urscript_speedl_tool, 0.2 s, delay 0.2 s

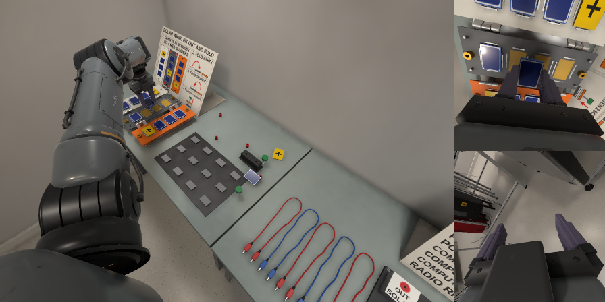R -465 513 -502, -68 59 -44, -13 49 86, 94. L -363 588 759, 0 100 0, 73 0 68, 39. Base. Head 72 52. Camera 1462, 0 78 62, 100 0 0

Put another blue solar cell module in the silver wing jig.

speedl(in_tool([0.000, 0.000, 0.000, 0.00, 0.00, 0.00]), a=5) # right
rq_move(0) # right
speedl(in_tool([0.000, 0.000, 0.000, 0.00, 0.00, 0.00]), a=5) # left
rq_move(155) # left
set_base([0.165, 0.076, 0.00])
set_head([0.00, 0.00])
